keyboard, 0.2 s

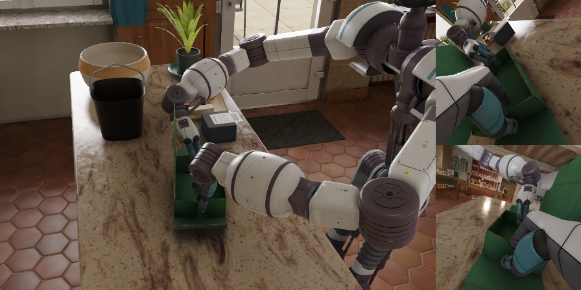R -29 903 1271, 34 89 -31, 5 -35 -94, 0, tips 23 47 153, 25 67 155, 9 56 77. L -22 892 1049, -14 99 -2, 10 -1 -99, 21, tips 21 -29 154, 23 -86 154, 9 -55 91. Base. Camera 938, 2 55 84, 100 -3 0

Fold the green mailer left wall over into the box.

L> d1 r15 s5 x1 middle 0 0 1
